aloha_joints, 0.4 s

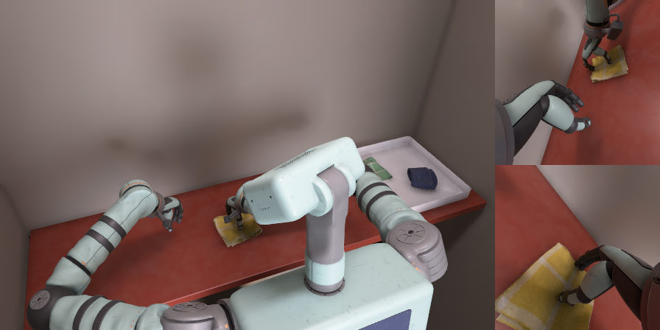R joints 84 34 -77 95 67 -89 108, 559 -5 13, 0 0 -100, 100 8 0, 54, tips 12 6 104, 17 72 105, 4 72 105. L joints 59 66 -38 112 99 -77 30, 523 186 109, 0 0 -100, -70 71 0, 22, tips 13 -22 104, 18 -56 106, 3 -56 105. Torso joints 191. Base. Camera -274 268 947, 72 -28 -63, -36 -93 -1
[1.035, 1.159, -0.661, 1.952, 1.726, -1.347, 0.521, 0.27, 0.013, -0.022, 0.104, 0.018, -0.056, 0.106, 0.003, -0.056, 0.105, 1.463, 0.589, -1.338, 1.665, 1.171, -1.562, 1.886, 0.67, 0.012, 0.006, 0.104, 0.017, 0.072, 0.105, 0.004, 0.072, 0.105, 0.191, 0.000, 0.000, 0.000]

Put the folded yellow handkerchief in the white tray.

[1.037, 1.156, -0.662, 1.945, 1.728, -1.348, 0.518, 0.28, 0.012, -0.022, 0.105, 0.018, -0.057, 0.105, 0.003, -0.056, 0.105, 1.455, 0.584, -1.342, 1.657, 1.161, -1.552, 1.882, 0.47, 0.012, 0.011, 0.104, 0.017, 0.069, 0.105, 0.003, 0.068, 0.106, 0.191, 0.000, 0.000, 0.000]
